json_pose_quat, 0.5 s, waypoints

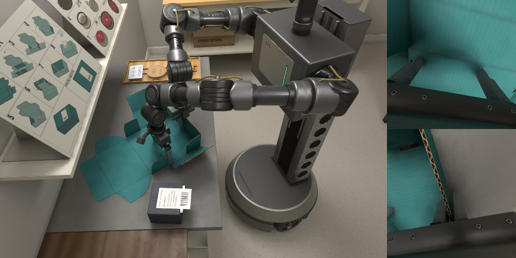R 497 -86 19, 1 0 -100, -97 -26 -1, 10. L 617 11 15, -2 -1 -100, 27 -96 0, 109. Base. Camera 677 764 943, -17 -65 -74, -95 32 -6
{"right": {"position": [0.497, -0.086, 0.019], "rotation": [0.003, -0.793, 0.609, -0.004], "gripper": 0.010}, "left": {"position": [0.617, 0.011, 0.015], "rotation": [0.002, 0.990, 0.137, -0.008], "gripper": 0.109}, "base": [0.000, 0.000, 0.000]}

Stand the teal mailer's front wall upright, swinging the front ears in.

{"right": {"position": [0.499, -0.086, 0.004], "rotation": [0.001, -0.793, 0.610, -0.001], "gripper": 0.001}, "left": {"position": [0.619, 0.017, 0.044], "rotation": [0.018, 0.991, 0.134, -0.025], "gripper": 0.110}}
